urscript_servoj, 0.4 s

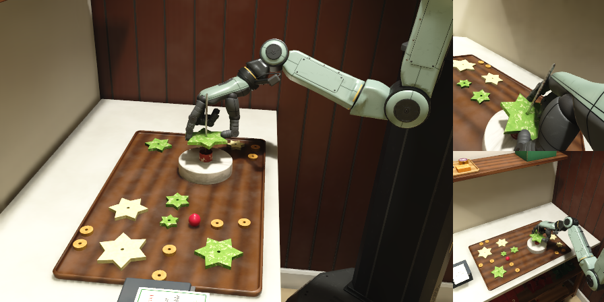R joints 66 -3 111 33 -70 -23, 398 -368 103, 32 8 -95, 75 -64 20, 40, tips 22 21 129, 28 109 152, 8 52 89, -13 48 80. Torso joints 735. Base. Camera 1125 385 624, -64 -61 -47, -70 71 4
servoj([1.1555, -0.0497, 1.9352, 0.5801, -1.2146, -0.3971])
rq_move(166)
set_thumb([0.022, 0.021, 0.129])
set_index([0.028, 0.109, 0.152])
set_middle([0.008, 0.052, 0.089])
set_ring([-0.013, 0.048, 0.080])
set_torso([0.735])
set_base([0.000, 0.000, 0.0000])

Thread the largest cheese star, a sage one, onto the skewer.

servoj([1.1564, -0.0653, 1.8494, 0.6027, -1.1256, -0.4595])
rq_move(200)
set_thumb([0.022, 0.022, 0.129])
set_index([0.028, 0.102, 0.152])
set_base([0.000, 0.000, 0.0002])
